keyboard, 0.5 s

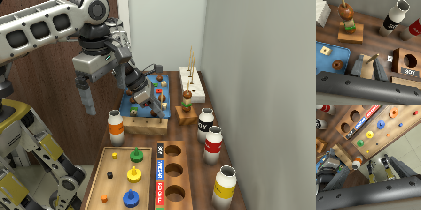R -124 290 505, 3 100 9, -47 9 -88, 110. L 11 466 700, 57 82 0, 0 0 -100, 28. Base. Camera 551, 0 53 85, 100 0 0

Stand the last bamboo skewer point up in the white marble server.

L> r11 x28
